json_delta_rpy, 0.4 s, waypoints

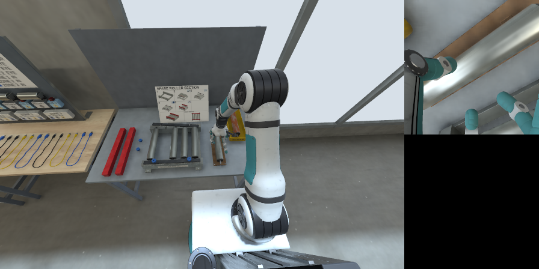R 551 38 108, -1 0 -100, 0 100 0, 66, tips 0 -41 147, 113 -37 129, 24 33 147, -24 33 147, -112 -36 130. Base. Camera 17 183 886, 60 -3 -80, -6 -100 0

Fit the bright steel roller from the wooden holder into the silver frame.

{"arm": {"position": {"x": 0.0, "y": -0.1, "z": -36.4}, "rotation": {"roll": -0.1, "pitch": -0.5, "yaw": 0.0}, "grip": 0.37, "thumb": {"thumb_x": 0.0, "thumb_y": 3.0, "thumb_z": -0.5}, "index": {"index_x": -1.0, "index_y": 0.0, "index_z": 1.0}, "middle": {"middle_x": -1.5, "middle_y": -1.5, "middle_z": -0.5}, "ring": {"ring_x": 1.5, "ring_y": -2.5, "ring_z": -0.5}, "little": {"little_x": 0.0, "little_y": 0.0, "little_z": -0.5}}}
